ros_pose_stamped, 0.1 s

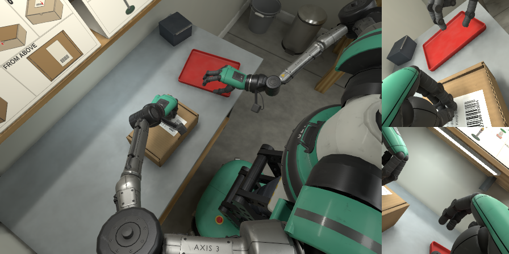R 413 -160 121, 60 14 -79, 77 17 62, 41, tips 15 19 124, 24 74 125, 6 74 125, -10 40 66, -21 39 60. L 474 17 94, 2 -10 -99, -19 98 -10, 0, tips 15 -44 123, 24 -50 125, 6 -49 125, -10 -43 56, -22 -42 51. Base. Camera 227 320 814, 20 -38 -90, -83 -55 5
right_pose: {position: {x: 0.4135, y: -0.1604, z: 0.1214}, orientation: {x: 0.591, y: 0.738, z: 0.257, w: 0.200}}
right_gripper: {position: 0.0405}
right_thumb: {thumb_x: 0.0148, thumb_y: 0.0189, thumb_z: 0.1241}
right_index: {index_x: 0.0240, index_y: 0.0744, index_z: 0.1251}
right_middle: {middle_x: 0.0060, middle_y: 0.0744, middle_z: 0.1252}
right_ring: {ring_x: -0.0098, ring_y: 0.0405, ring_z: 0.0658}
right_little: {little_x: -0.0210, little_y: 0.0389, little_z: 0.0596}
left_pose: {position: {x: 0.4736, y: 0.0166, z: 0.0937}, orientation: {x: -0.097, y: 0.994, z: -0.050, w: 0.004}}
left_gripper: {position: 0.0000}
left_thumb: {thumb_x: 0.0155, thumb_y: -0.0442, thumb_z: 0.1229}
left_index: {index_x: 0.0238, index_y: -0.0502, index_z: 0.1251}
left_middle: {middle_x: 0.0061, middle_y: -0.0488, middle_z: 0.1245}
left_ring: {ring_x: -0.0097, ring_y: -0.0427, ring_z: 0.0562}
left_little: {little_x: -0.0221, little_y: -0.0422, little_z: 0.0508}
base: {forward: 0.0000, left: 0.0000, turn_left: 0.000}

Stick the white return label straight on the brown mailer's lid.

right_pose: {position: {x: 0.4133, y: -0.1599, z: 0.1215}, orientation: {x: 0.591, y: 0.738, z: 0.256, w: 0.201}}
right_gripper: {position: 0.0401}
right_thumb: {thumb_x: 0.0146, thumb_y: 0.0192, thumb_z: 0.1238}
right_little: {little_x: -0.0216, little_y: 0.0387, little_z: 0.0597}
left_pose: {position: {x: 0.4676, y: 0.0183, z: 0.0834}, orientation: {x: -0.096, y: 0.994, z: -0.050, w: 0.003}}
left_thumb: {thumb_x: 0.0164, thumb_y: -0.0576, thumb_z: 0.1174}
left_index: {index_x: 0.0215, index_y: -0.0421, index_z: 0.1215}
left_middle: {middle_x: 0.0055, middle_y: -0.0424, middle_z: 0.1211}
left_ring: {ring_x: -0.0101, ring_y: -0.0423, ring_z: 0.0569}
left_little: {little_x: -0.0219, little_y: -0.0423, little_z: 0.0506}
base: {forward: -0.0001, left: 0.0000, turn_left: 0.000}
